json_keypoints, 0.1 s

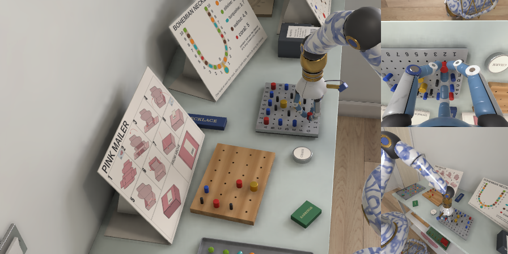R 291 -330 871, 0 -1 -100, 74 67 -1, 11, tips 0 -14 146, 12 7 146, -12 7 146. Camera 641 924 2017, 1 -74 -67, -99 7 -10
{"arm": {"points": [290.7, -329.0, 990.7, 279.2, -340.9, 870.8, 302.5, -319.8, 870.6], "thumb": [0.0, -14.3, 146.1], "index": [11.6, 6.6, 146.3], "middle": [-11.9, 6.5, 146.1]}}

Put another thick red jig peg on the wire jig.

{"arm": {"points": [290.3, -327.8, 988.9, 283.0, -335.9, 869.0, 297.9, -322.5, 868.8], "thumb": [0.0, -3.7, 140.7], "index": [-2.1, -1.4, 138.0], "middle": [0.3, -1.2, 139.0]}}
